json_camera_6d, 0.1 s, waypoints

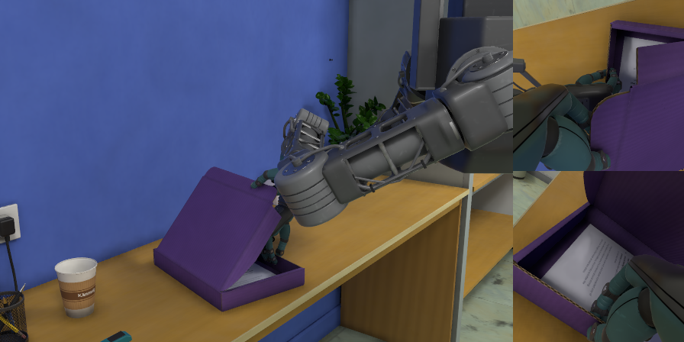R 48 228 1546, 1 97 24, -81 15 -57, 0, tips 14 40 124, 21 52 124, 6 52 125, -10 42 56. L 2 38 1443, -84 27 48, -52 -65 -56, 0, tips 15 -41 124, 23 -53 125, 4 -52 124, -10 -43 56. Base. Camera 1374, -1 -97 -24
{"right": {"position": [0.048, 0.228, 1.546], "rotation": [0.588, 0.188, -0.787, -0.809, 0.149, -0.569], "gripper": 0.000, "thumb": [0.014, 0.040, 0.124], "index": [0.021, 0.052, 0.124], "middle": [0.006, 0.052, 0.125], "ring": [-0.010, 0.042, 0.056]}, "left": {"position": [0.002, 0.038, 1.443], "rotation": [-0.162, 0.715, -0.680, -0.523, -0.647, -0.555], "gripper": 0.000, "thumb": [0.015, -0.041, 0.124], "index": [0.023, -0.053, 0.125], "middle": [0.004, -0.052, 0.124], "ring": [-0.010, -0.043, 0.056]}, "base": [0.000, 0.000, 0.000]}

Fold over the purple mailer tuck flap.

{"right": {"position": [0.048, 0.227, 1.545], "rotation": [0.581, 0.188, -0.792, -0.814, 0.151, -0.561], "gripper": 0.000, "thumb": [0.019, 0.070, 0.108], "index": [0.020, 0.038, 0.118], "middle": [0.004, 0.035, 0.115], "ring": [-0.010, 0.042, 0.056]}, "left": {"position": [0.003, 0.042, 1.444], "rotation": [-0.201, 0.658, -0.725, -0.460, -0.717, -0.523], "gripper": 0.000, "thumb": [0.019, -0.072, 0.108], "index": [0.020, -0.039, 0.119], "middle": [0.005, -0.039, 0.117], "ring": [-0.010, -0.043, 0.056]}, "base": [0.000, 0.000, 0.000]}
